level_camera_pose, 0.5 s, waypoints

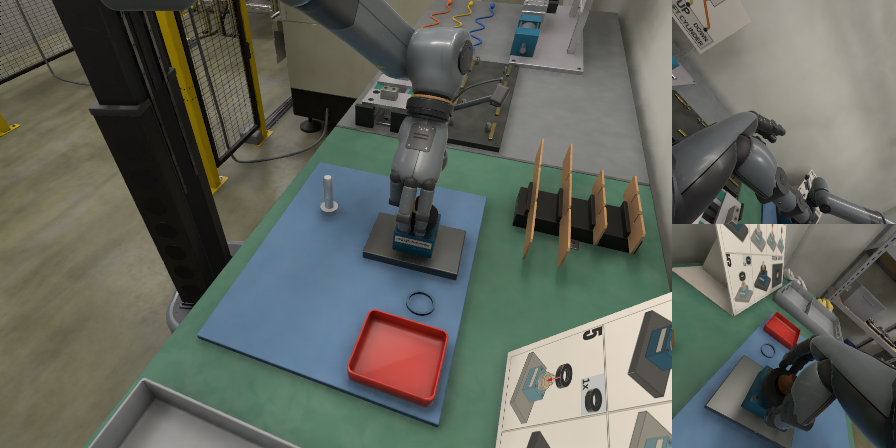R 115 429 475, 1 100 0, -39 0 -92, 60, tips 16 9 123, 27 85 125, 6 85 125, -13 40 66. L 83 224 1069, -6 -17 -98, -100 0 6, 96, tips 17 13 122, 29 -106 124, 6 -107 125, -18 -107 121. Base. Camera 1379, -2 69 72, 100 3 0
R529607369501600500461500408060t500500500i500500500m500500500r500500500 L521556517494483402400500506096t500500500i500500500m500500500r500500500 B500500500

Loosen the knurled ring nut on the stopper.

R529607369501600500461501408034t503533494i499483498m500484497r500500497
